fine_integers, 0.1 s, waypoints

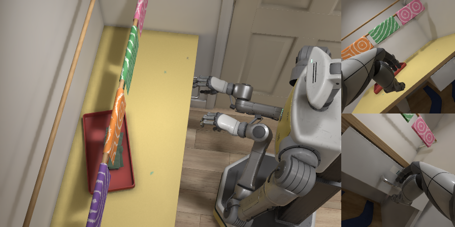R 493 -327 664, 74 -3 -67, 67 -3 74, 46, tips 14 23 134, 24 83 135, 7 87 136, -11 78 131. L 388 -27 893, 57 -7 -82, -81 10 -58, 46, tips 13 -19 134, 25 -81 135, 6 -82 135, -11 -82 131. Base. Camera 349 768 2441, 12 -46 -88, -97 -26 0
49320,-32731,66405,17538,16849,7518,4558,1412,2340,13398,2402,8337,13537,690,8699,13603,-1143,7823,13123,38807,-2723,89266,-17637,19955,-6294,4597,1347,-1941,13396,2491,-8141,13519,631,-8174,13542,-1126,-8188,13147,0,0,0

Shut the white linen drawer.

48114,-32774,67917,17609,16921,7473,4955,1436,2291,13379,2569,8814,13678,706,8893,13771,-1140,7864,13078,38788,-2685,89278,-17594,20022,-6294,4580,1334,-1961,13392,2487,-8172,13599,632,-8169,13546,-1177,-8188,13123,34,-17,-7
